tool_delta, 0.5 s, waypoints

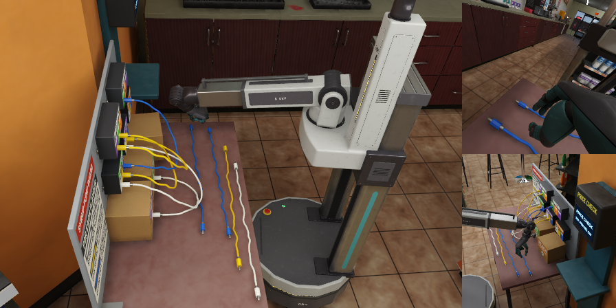R -88 1215 1602, -12 95 29, 98 6 21, 23, tips 15 29 122, 24 66 123, 6 67 123, -9 31 78, -18 32 70. Base. Camera 2095, 4 66 75, 100 -6 0

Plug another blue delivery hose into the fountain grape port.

R536484596489497505501t500500500i500500500r500500500l500500500 B500500500
